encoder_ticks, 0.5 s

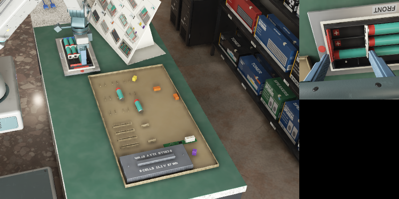R joints 9 40 46 120 -46 39 -111, 444 199 45, 0 1 -100, 3 100 1, 75. Torso joints 549. Base. Camera 219 -1300 1105, 25 71 -65, 95 -30 4
2156,2502,2568,3413,1523,2494,785,75,549,0,0,2048

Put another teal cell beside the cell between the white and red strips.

2185,2439,2508,3414,1632,2478,1000,75,549,0,0,2048
